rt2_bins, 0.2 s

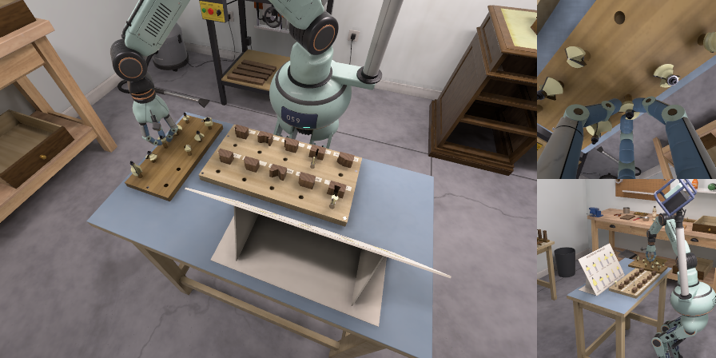R 401 -340 39, 0 0 -100, 31 -95 0, 16, tips 0 -16 146, 14 8 146, -13 8 147. Base. Camera 845 191 612, -57 -23 -79, -36 93 -1

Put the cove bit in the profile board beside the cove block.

0 128 128 139 128 128 128 253 128 128 128 128 128 128 128 128 128 128 128 128
